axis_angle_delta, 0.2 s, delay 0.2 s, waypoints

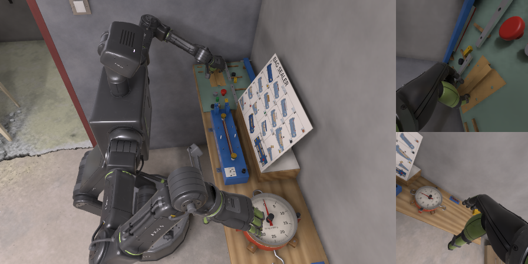R 342 -477 429, 0 0 -100, 100 0 0, 96, tips 15 -12 123, 21 106 124, 4 106 125, -13 107 122, -28 104 102. L 428 537 33, -6 47 -88, -99 -12 1, 17, tips 15 -24 124, 15 -69 126, 7 -43 74, -10 -40 66, -21 -39 59. Base. Camera 233 -730 1095, 5 62 -79, 100 -5 3

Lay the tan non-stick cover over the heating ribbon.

right position: 0.1 -0.1 -0.1; rotation: 0.92 0.04 -0.40 0.2
left position: 0.1 -0.1 -0.3; rotation: -0.32 -0.31 -0.90 0.5; gripper: 1.8; thumb: 0.0 0.0 0.0; index: 0.0 0.0 0.0; middle: -0.1 0.0 0.0; ring: 0.0 0.0 0.0; little: 0.0 0.0 -0.1
base: 0.0 0.0 0.0
